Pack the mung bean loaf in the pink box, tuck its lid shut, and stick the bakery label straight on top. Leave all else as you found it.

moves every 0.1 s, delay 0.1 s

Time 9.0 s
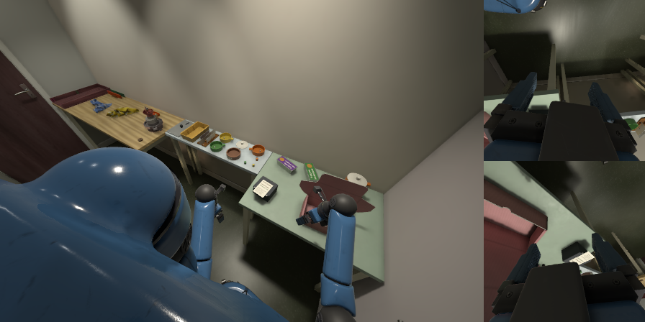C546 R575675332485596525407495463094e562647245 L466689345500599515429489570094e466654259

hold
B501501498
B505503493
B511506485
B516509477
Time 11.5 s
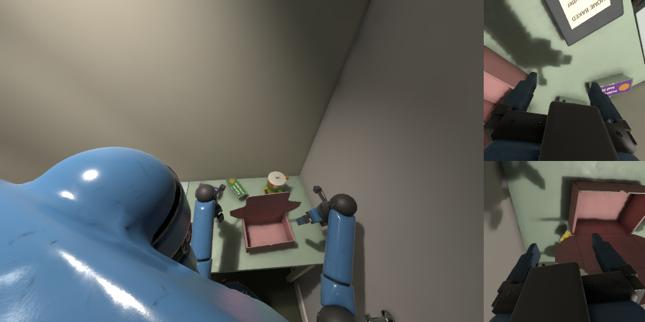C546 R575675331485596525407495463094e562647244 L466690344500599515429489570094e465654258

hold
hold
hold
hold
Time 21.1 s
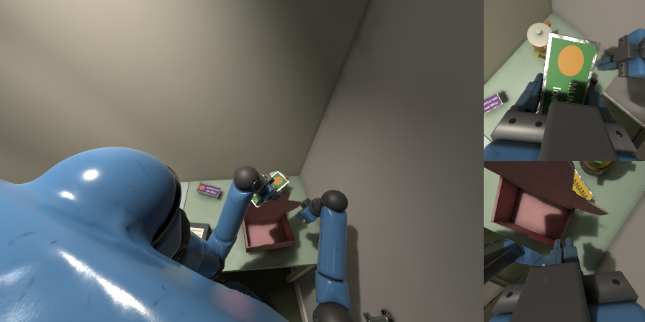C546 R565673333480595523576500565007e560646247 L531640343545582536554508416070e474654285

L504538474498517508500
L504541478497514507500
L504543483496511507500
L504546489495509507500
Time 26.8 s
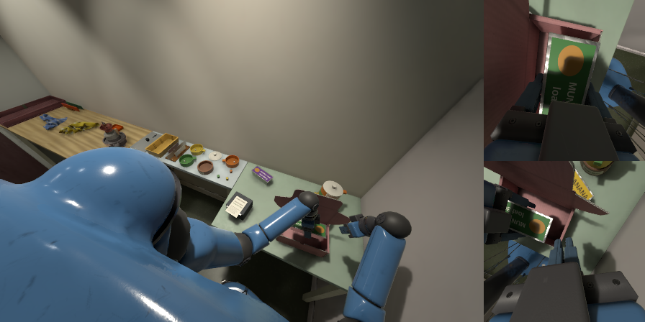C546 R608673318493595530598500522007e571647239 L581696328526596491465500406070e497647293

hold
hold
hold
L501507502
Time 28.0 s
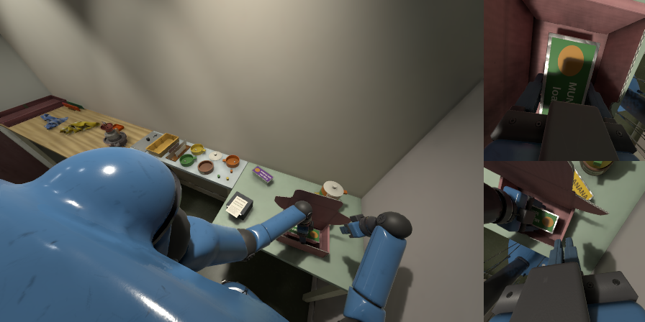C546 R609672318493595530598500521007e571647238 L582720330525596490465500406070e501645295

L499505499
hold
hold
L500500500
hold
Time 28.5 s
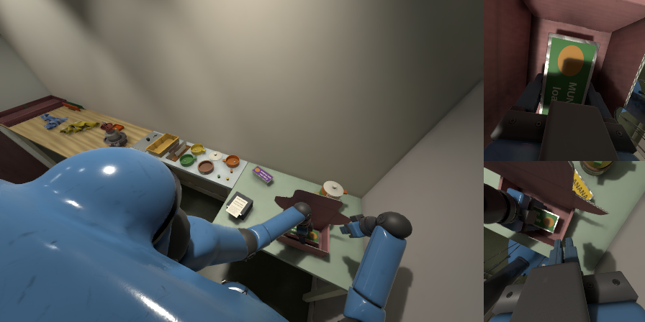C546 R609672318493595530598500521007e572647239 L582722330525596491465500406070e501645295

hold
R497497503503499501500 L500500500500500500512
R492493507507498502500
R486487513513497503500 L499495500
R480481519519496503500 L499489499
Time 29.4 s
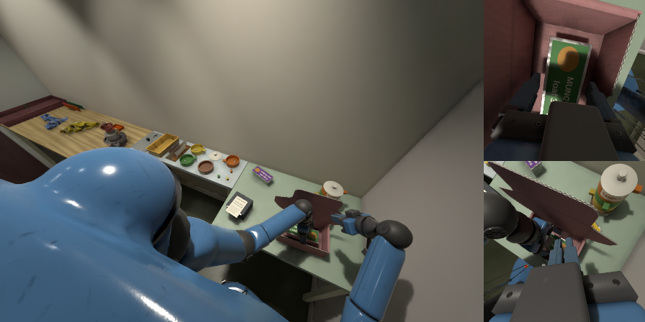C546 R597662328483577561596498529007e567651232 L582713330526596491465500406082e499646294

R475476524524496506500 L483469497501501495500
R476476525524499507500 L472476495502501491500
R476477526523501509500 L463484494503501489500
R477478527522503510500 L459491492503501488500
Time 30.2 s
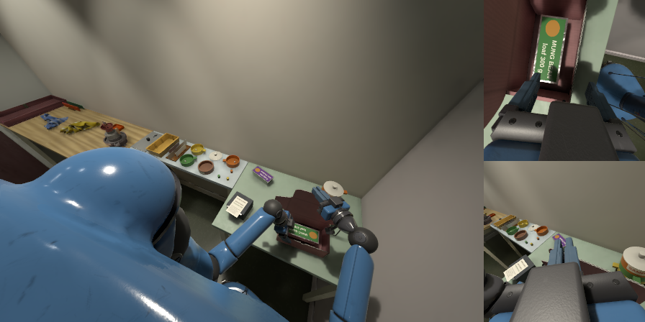C546 R578642351473516595596502527007e560653225 L557699325549587495465514407082e468655276

R497497505504501503500 L496517495
L504513498500500499500
L504507499
L501502500
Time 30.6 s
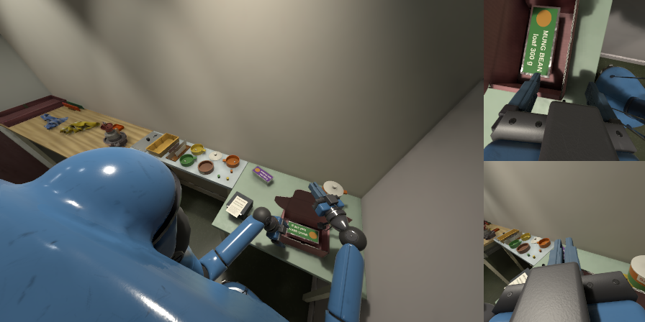C546 R576640354475507597597505525007e559653225 L554706322555584495465517408082e463655271

hold
hold
hold
R500501501 L502503499500500500460
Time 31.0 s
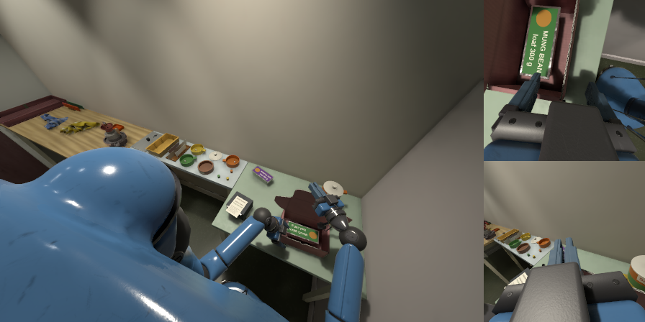C546 R576640354475507597597505525007e559653225 L554706322555583495465517408082e463655271

R499504503 L504507497500500500460
R498507505 L505508497500500500460
R497510506 L505507497
R496511507 L502504498500500500460
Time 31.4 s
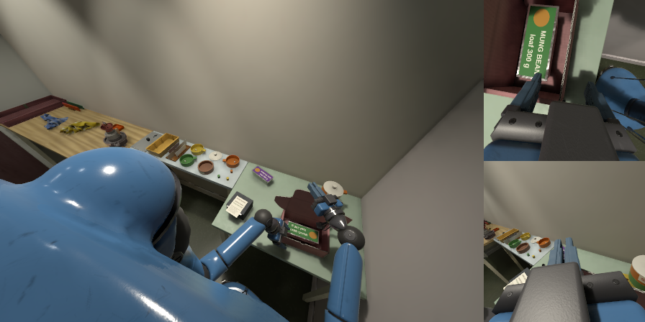C546 R575642355475507597597505525007e559653226 L555709321555584495465517408071e463655271

R496513506 L500501500500500500460
R497513501
R497512496
R496508489501500500500
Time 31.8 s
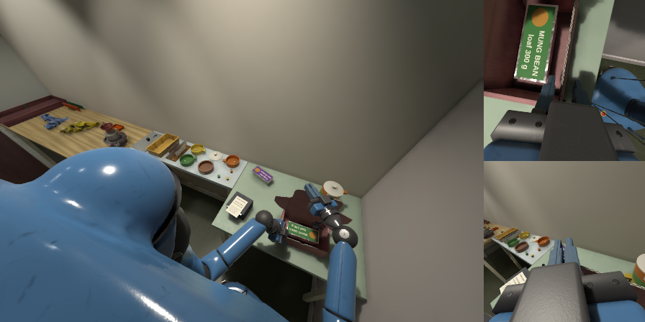C546 R574648357475507597597505525007e559653226 L556710321555584495465517408025e463655272

R494504483502500499500
R493505481505500498500
R493507481508500497500
R493510482509500496500
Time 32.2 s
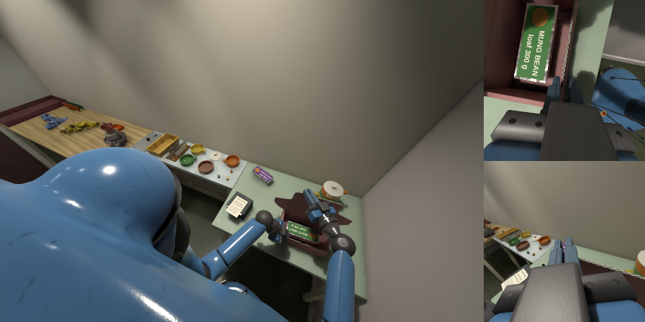C545 R571650351475503597597502525007e556654220 L556710321555584495465517408016e464655272

R494513484509500496500
R494518484509500496500
R494524484508500496500
R495530486505500497500
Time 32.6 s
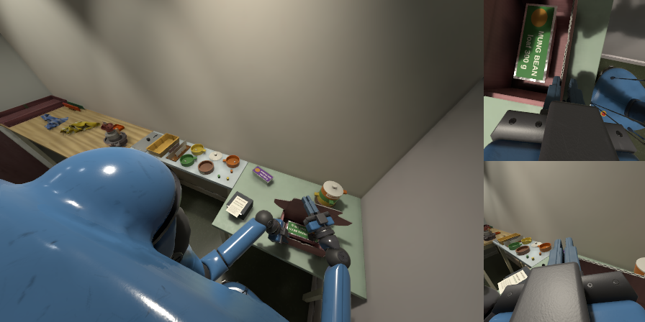C545 R569651344475487596597492524007e554655214 L556710321555583495465517408017e464655273

R496529490504500497500
R497529492
R498528494499500500500
R500528498495500502500
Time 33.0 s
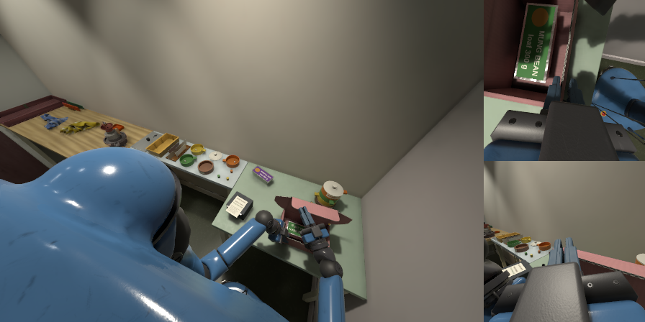C546 R566663337474481595596487524007e552655210 L556710321555584495465517408016e463655272

R501527502491500503500
R501521504490500503500
R502515504491500503500
R501508503
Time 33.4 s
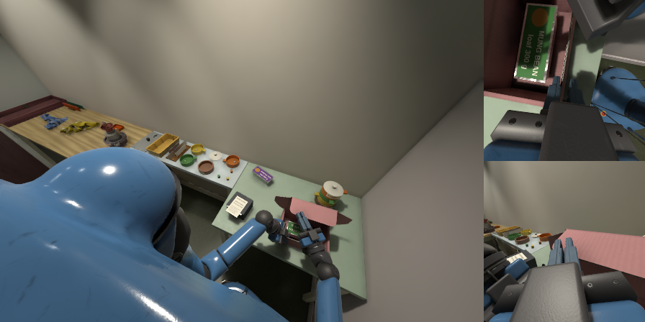C545 R566674338475490596597493525007e552655211 L556710321555584495465517408016e464655272

R501503501
R500501500499500500500
hold
hold
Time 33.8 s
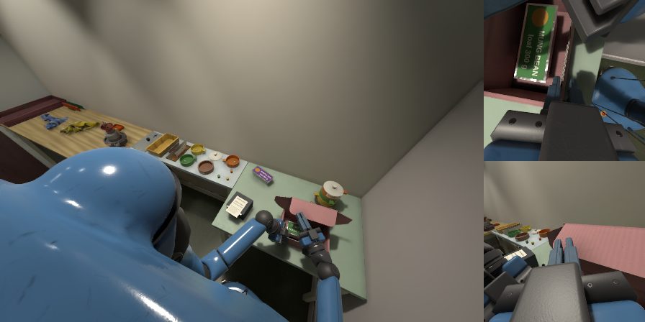C546 R567676338475494597597496525007e552655211 L556710321555584495465517408016e463655272

R500487501496500501523 L500500500500500500513
R501472502493500503500 L500499500
R505462506491500504500 L497495500
R511459509490500503500 L493489501
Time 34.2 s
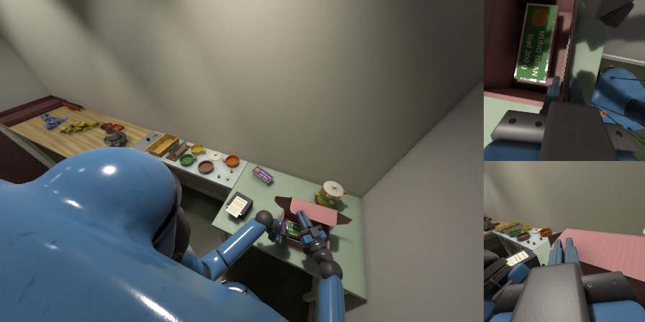C546 R567670338475499597597499525007e551655209 L556710321555584495465517408025e463655272

R523468508488497497500 L488481504
R535482505487493492500 L485474509
R544493501486491488500 L486470519499500500500
R548499499485489485500 L489469530498500500500
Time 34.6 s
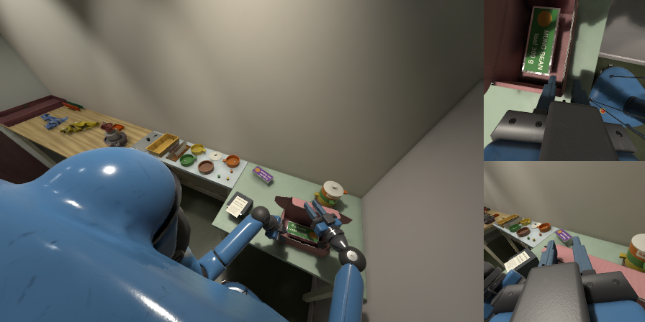C545 R577656341470516594595500530030e556655216 L551702323555583495465517408029e462655270

R549501498485489484500 L490469535498500500500
R547501498485489484500 L490469536498500499500
R543503497484488484500 L489468536498500499500
R538504496484488484500 L489468536498500500500
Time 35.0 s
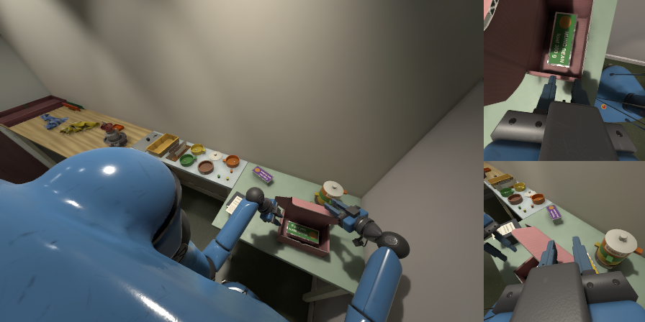C546 R597656340463544582587487547030e570650232 L546688337556583493466515407029e468655277

R533507495484488484500 L489468536498500500500
R529510494484488484500 L490470535498500500500
R525513494483487484500 L494479533497500501500
R521515494482487483500 L499491530496500501500
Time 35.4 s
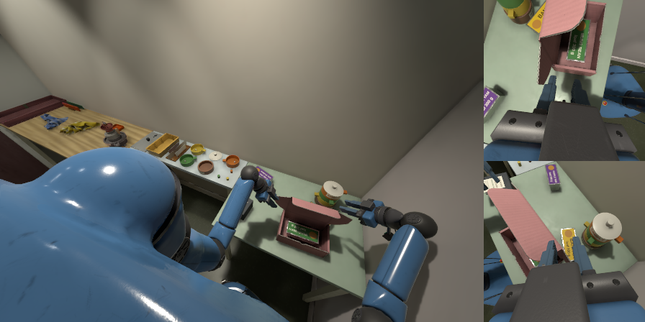C546 R613659338464571561573481566030e584641245 L541674353556582490466512407029e475653291

R517517493482488483500 L507508522495501502500
R514518492482488483500 L513522513495501503500
R513519492482487483500 L514524504
R513518492483487483500 L511519498
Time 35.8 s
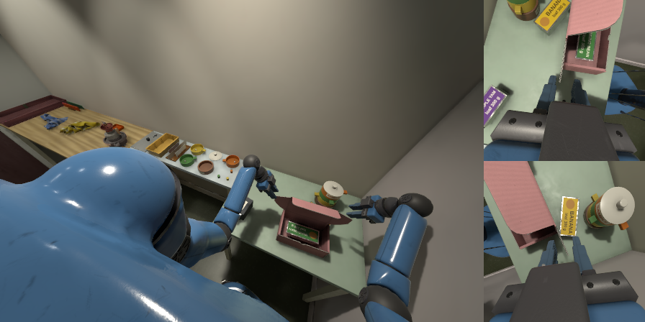C546 R621667335475591532553485583030e588633255 L544676363553583483464504407029e479649303

R511518492485489486500 L508512497
R508519495489492489500 L505507497
R504521498494496493500
R500522500
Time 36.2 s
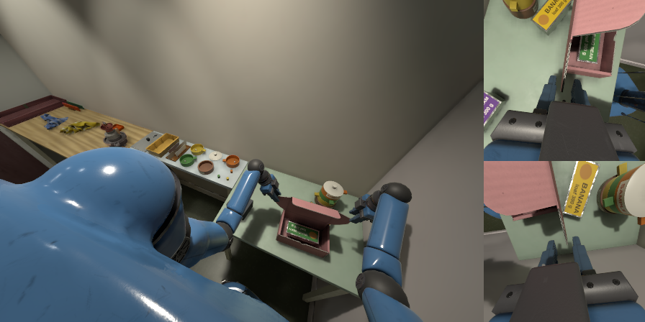C546 R626676332492599508536496593030e587628262 L548683362553583483464504407029e481649302

R499516500
R500510500500500500500 L500500500
hold
hold
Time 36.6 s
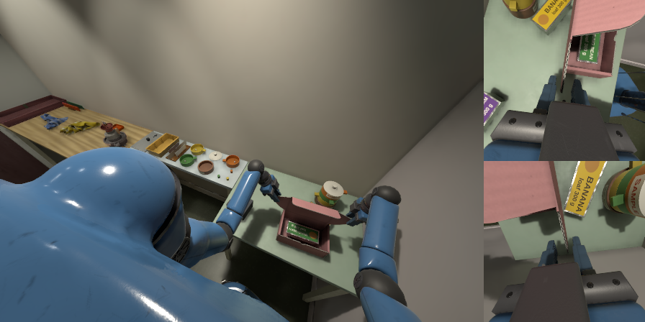C546 R626683332494600506535497594030e586628262 L548683362553583483464504407029e480649302

hold
R499500500
hold
R499500500
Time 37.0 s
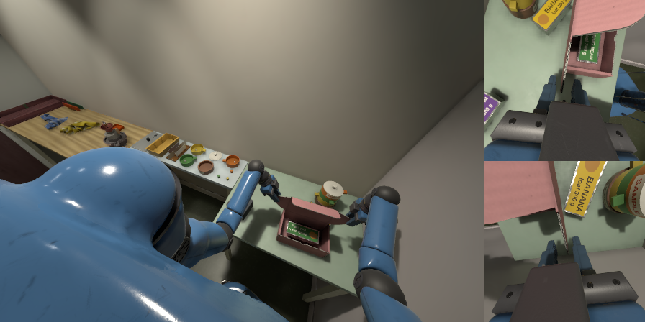C546 R626683333494600506535497594030e586628262 L548683362553583483464504407029e480649302

hold
hold
R500499500500500500470 L500499500499500500470
hold
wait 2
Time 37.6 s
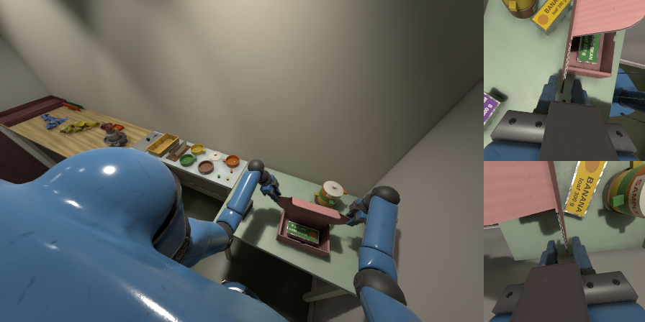C546 R626683333494600506535497594026e586628262 L548683362553583482464503407029e481649303

hold
R499500499
L500500499501500500500
R499500498503499499500 L499500497503501499500
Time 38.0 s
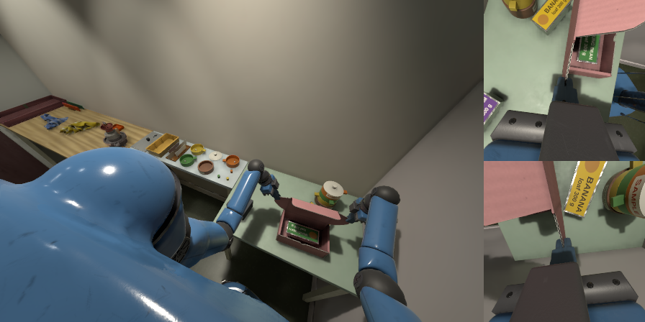C546 R626683333494600506535497594002e586628262 L548683362553583482464503407002e481649303

R498501496506497497500 L498500494507502498500
R496502490513496494500 L496502489514503495500
R494504485520496491500 L495503484521504493500
R493506481525494489500 L494506481526505492500
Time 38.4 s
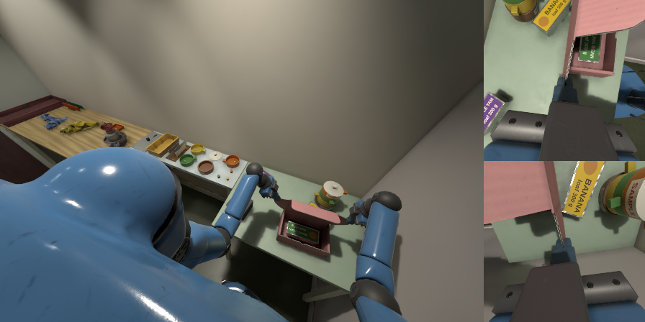C546 R625683330498599516531485594002e582636254 L547683359556582490462515409002e477652296

R492509480529492486500 L493509479531508492500
R491512480531491483500 L493512477536509492500
R491515480532491481500 L493515478538508493500
R490517482532492481500 L494516479536507493500
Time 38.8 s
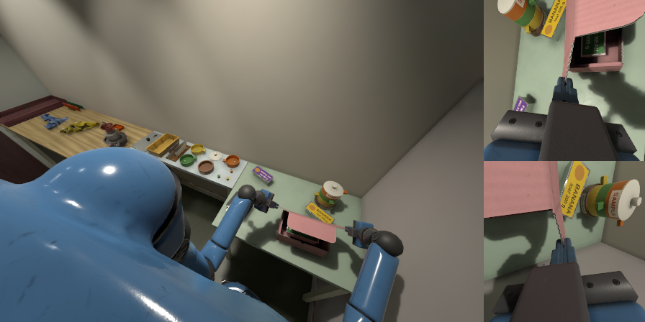C545 R622686323514581557515441580002e566652227 L544686352567571521459559430002e464655271

R492516485527495485500 L496516483531505494500
R494514488520498490500 L497514488522503494500
R497509494510501498500 L499509495509500495500
R500504499500503506500 L500503499496498495500
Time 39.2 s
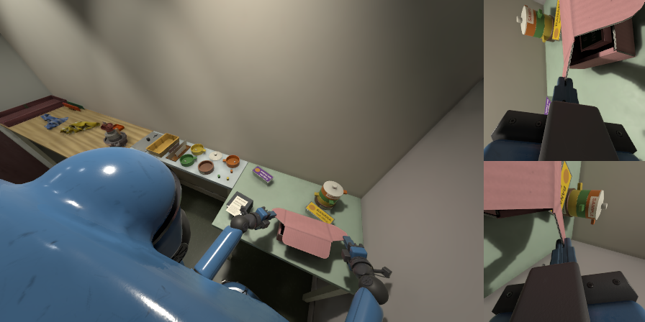C545 R620692316525546585493413549002e551655208 L541693345574549545463587467002e451652254

R501501502494507516500 L501500502485493491500
R501500502491512524500 L502499502478488487500
R499500501491513530500 L503498501474484485500
R496500501494512536500 L504498499473480485500
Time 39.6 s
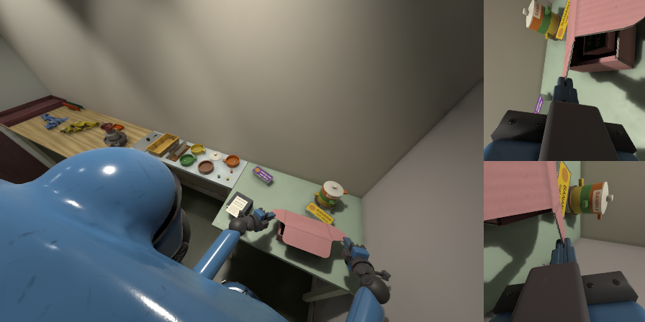C546 R620693315523556579517417554002e553655209 L541693344576548545479583448002e452652253

R493500500497511540500 L505499497472478484500
R490503499501511539500 L506502495474477485500
R488504499504511533500 L508503493477479488500
R485506499505511530500 L509505492479480490500
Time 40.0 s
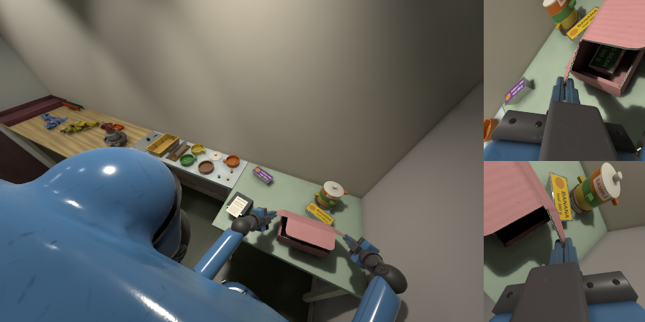C546 R620690316506567574562439550006e560655216 L542690345571549550514560421005e450652254

R484507499505511530500 L511506491480480490500
R481507501504513527500 L514507491481480491500
R479507503503516523500 L517506491482480492500
R478506504502517521500 L518505492484480491500
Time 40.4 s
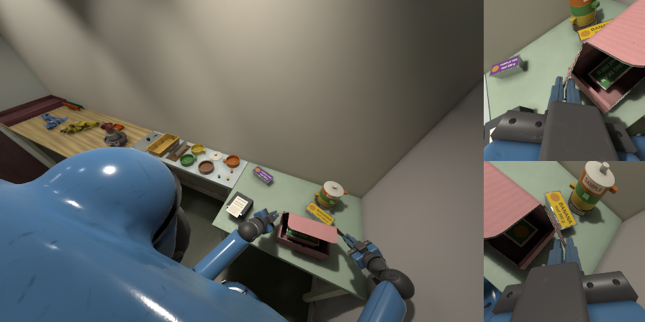C545 R618688316499561579587461532008e560655216 L543688343561554558544537419008e447652257

R477507504501517521500 L519505491485479491500
R484507504500522518500 L517506494486476492500
R485505507499526515500 L518503496488473492500
R486504508499528513500 L518502497489472493500
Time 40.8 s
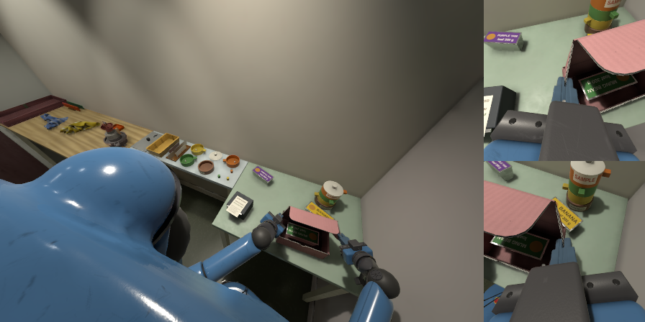C545 R611687317507561579599484504002e555655212 L549688341548559565572515433002e450654266

R487504508500528511500 L517502497492473493500
R487505507501526509500 L515502496494474494500
R489507503504519506500 L511504494498480494500
R493510498508510502500 L506508493504489494500
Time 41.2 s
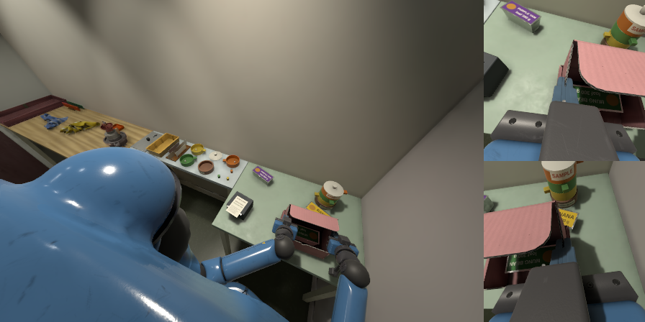C546 R604687319530562572593500462002e550655206 L555688338526561575595499467002e463655273

R495513494511503498500 L500511492508497496500
R497515492512498496500 L496513492511502497500
R498516493511495495500 L495513494511505498500
R500513495507495495500 L496511496509506500500
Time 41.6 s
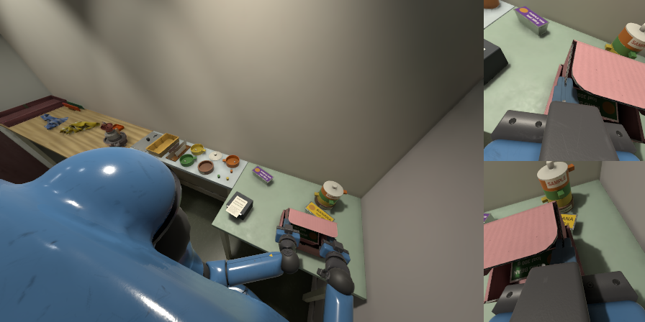C545 R602691317537548580590505456002e547655199 L555691335524548585597495475002e462655274

R502510497503496496500 L498508498505504501500
L501504499501502501500
R501504500 L502502500499501501500
hold
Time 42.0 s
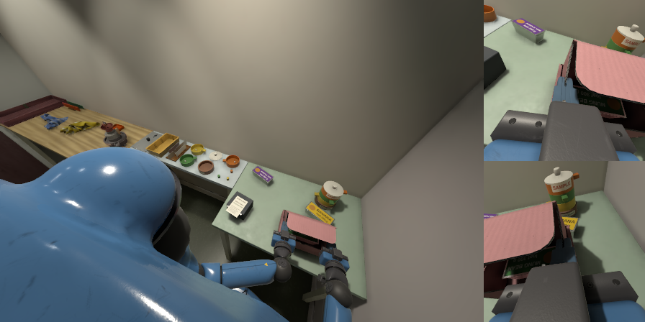C545 R602694315535538586592503461002e545654196 L554694334529538588595497470002e459655273

L501500501500500500500
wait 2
R500504500499500501500
hold
R501504500498500501540 L501500500500500500540
R501504500498500501540 L501500500500500500540
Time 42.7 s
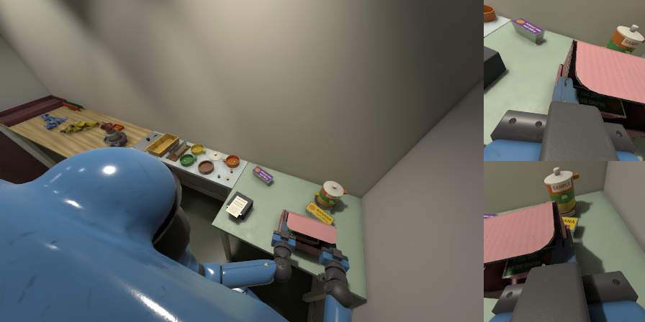C545 R602694315535538586592503461002e545654196 L553694334529538588595497470002e459655273

R501504500499500501540 L501500500500500500540
R500504500499500501540 L501500500500500500540
R501503500498500501540 L500500501500500500540
R501500501499500500540 L500500501500500500531
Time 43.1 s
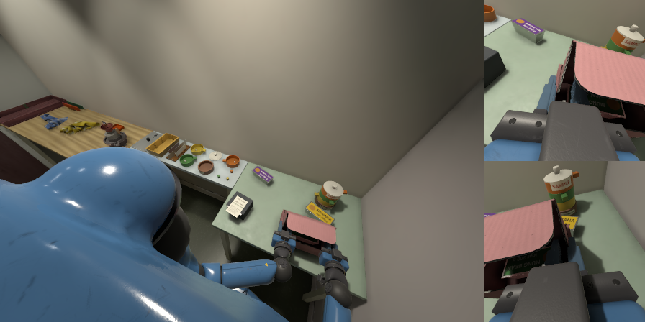C546 R602695315535538585592503461023e545654196 L554694334529538588595497470036e459655273

R500500500500500500530
hold
hold
hold
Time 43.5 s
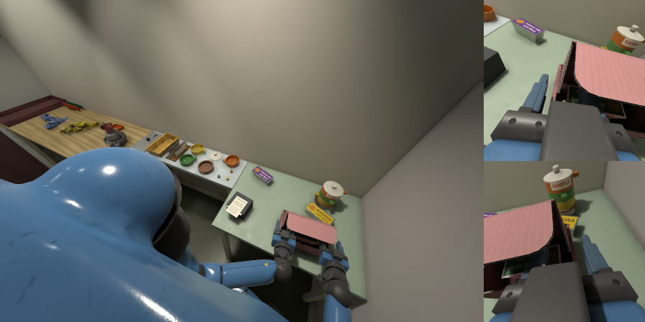C546 R602695315535539585592503461060e545654196 L554694334529538588595497470060e459655273

R499499497 L499499497499500501500
R497496491 L497497490499501501500
R494491485497497499500 L494495486497502504500
R491483481492490496500 L488495486493504511500
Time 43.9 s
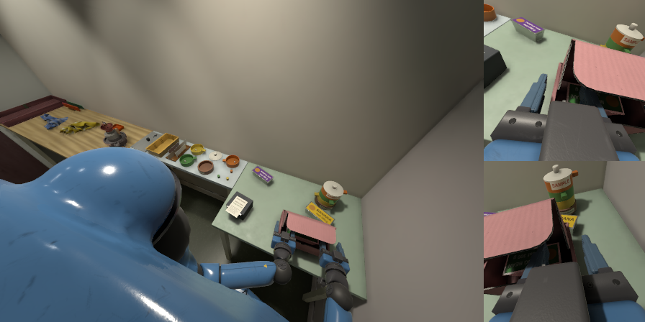C546 R601694312535539585592503461060e544654194 L552694331530540587595498469060e457655273

R488478479487482494500 L484495488489507518500
R487474480484477492500 L482497492486509523500
R487473481482475491500 L482497495485510525500
R489474481481474491500 L482498496484511526500
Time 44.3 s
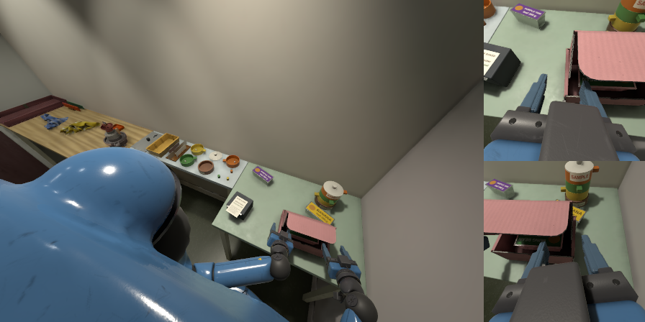C545 R596684304516554583599487490060e539653191 L546692327524562575589518457060e453654272

R489475482481474491500 L483497499485512525500
R489477485482475491500 L487496504486512522500
R488480493485476490500 L491496511487513518500
R486483502487476490500 L494496518488514515500
